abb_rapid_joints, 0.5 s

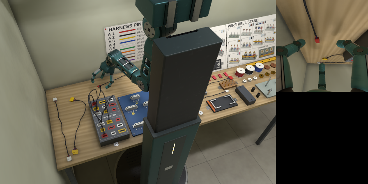R joints -20 2 94 -4 -61 -125, 426 189 839, -4 48 -87, -90 37 24, 91, tips 0 -57 153, 45 26 153, -45 26 153. Torso joints 775. Base. Camera -630 386 1924, 61 -26 -75, -38 -93 2
MoveAbsJ [-19.6,1.6,93.5,-4.0,-61.0,-124.8], vmax, fine, tool0;
g_MoveTo 90.6;
Set_thumb [0.0,-57.1,152.7];
Set_index [44.7,25.8,152.9];
Set_middle [-45.1,26.0,152.9];
Set_torso [775.1];
Set_base [0.0,0.0,0.0];

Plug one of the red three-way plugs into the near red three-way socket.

MoveAbsJ [-18.6,4.0,90.6,-3.4,-60.1,-124.3], vmax, fine, tool0;
g_MoveTo 48.2;
Set_thumb [0.0,-37.5,143.7];
Set_index [23.7,14.4,136.5];
Set_middle [-25.1,14.7,136.4];
